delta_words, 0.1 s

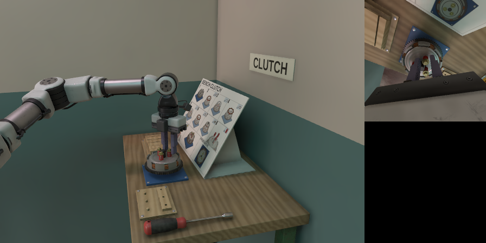R -51 376 853, 0 100 0, 83 0 -56, 25. Base. Camera 464, -1 31 95, 100 2 0

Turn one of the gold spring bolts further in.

R down 12 tipaway 0 close 3 B500500500
